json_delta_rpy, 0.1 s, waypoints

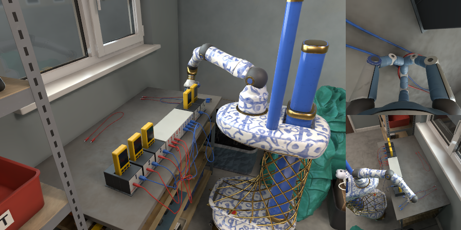R 542 -263 775, -1 35 -94, 85 50 17, 0, tips 0 -6 133, 4 3 134, -6 6 132. Base. Camera -112 1193 1501, 42 -78 -47, -89 -46 -4

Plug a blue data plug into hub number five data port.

{"arm": {"position": {"x": -0.1, "y": 1.0, "z": 8.9}, "rotation": {"roll": 0.1, "pitch": -0.1, "yaw": -0.1}, "grip": 0.09, "thumb": {"thumb_x": 0.0, "thumb_y": 15.0, "thumb_z": -12.0}, "index": {"index_x": -19.0, "index_y": -12.0, "index_z": -20.0}, "middle": {"middle_x": 18.0, "middle_y": -12.0, "middle_z": -16.1}}, "base": {"forward": 0.0, "left": -0.5, "turn_left": 0.0}}
